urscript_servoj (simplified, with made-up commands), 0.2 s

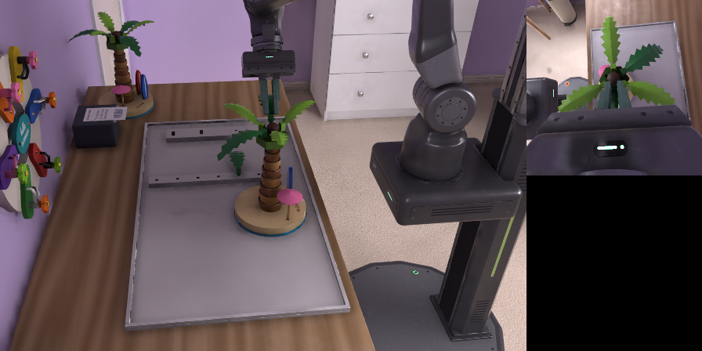R joints 5 22 90 36 75 72, 467 38 272, 0 58 -82, 100 1 0, 11. Torso joints 436. Base. Camera 625 1091 838, -11 -81 -57, -99 12 2
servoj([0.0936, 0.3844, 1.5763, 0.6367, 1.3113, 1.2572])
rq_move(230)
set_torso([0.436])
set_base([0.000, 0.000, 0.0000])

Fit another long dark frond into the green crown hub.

servoj([0.0961, 0.3869, 1.5842, 0.6387, 1.3025, 1.2518])
rq_move(255)
